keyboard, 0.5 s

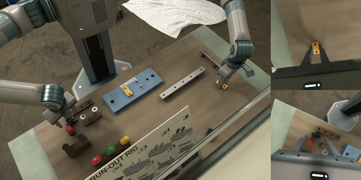R -336 890 374, -13 99 11, 63 0 78, 74. L 403 950 576, 0 100 0, -78 0 -62, 27. Base. Camera 977, -3 87 50, 100 4 0

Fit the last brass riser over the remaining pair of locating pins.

R> d1 f3 w1 L> x10
